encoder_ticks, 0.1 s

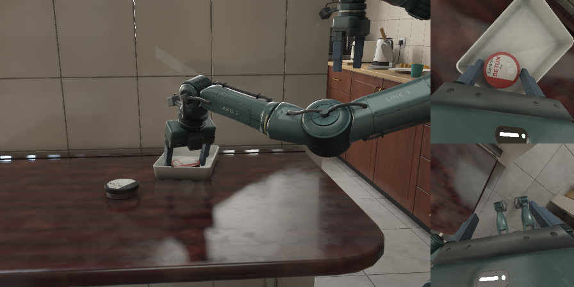R joints 117 7 -90 82 116 -97 76, 415 36 1077, 0 0 -100, 0 -100 0, 110. L joints 62 37 -34 50 60 -78 -27, 660 396 849, 39 -19 -90, -42 -91 1, 81. Torso joints 326. Camera -50 1094 1165, 64 -73 -26, -75 -66 -1
3378,2130,1023,2979,3369,947,2916,110,2749,2466,1662,2613,2729,1158,1737,81,326

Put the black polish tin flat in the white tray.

3378,2129,1023,2979,3369,947,2915,110,2772,2481,1668,2638,2720,1129,1776,81,326
